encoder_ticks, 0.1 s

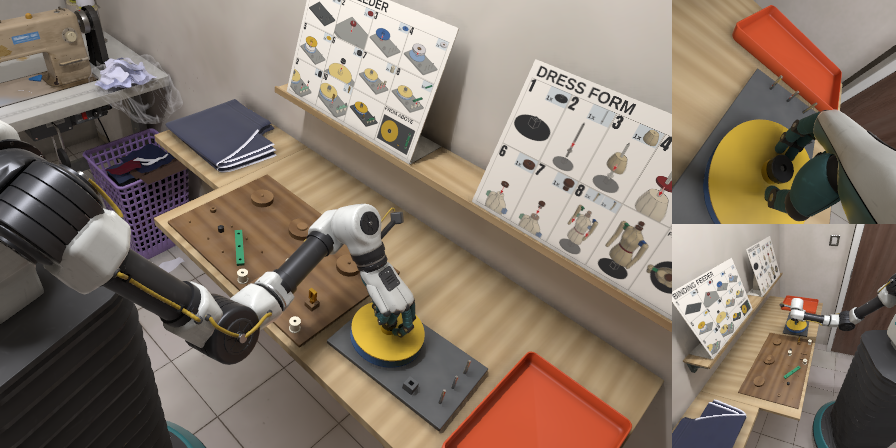R joints 21 22 77 -17 -103 92, 429 -499 73, -1 0 -100, -25 -97 0, 37, tips 14 20 124, 23 73 126, 6 72 125, -10 42 57, -22 41 52. Torso joints 435. Base. Camera -245 -697 919, 67 34 -66, 51 -86 8
2289,2301,2927,1860,874,3092,37,14,20,124,23,73,126,6,72,125,-10,42,57,-22,41,52,435,0,0,2048

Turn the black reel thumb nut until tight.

2160,2369,3083,1965,1026,2865,43,15,18,124,24,76,126,6,77,125,-10,40,62,-21,40,56,435,0,0,2048
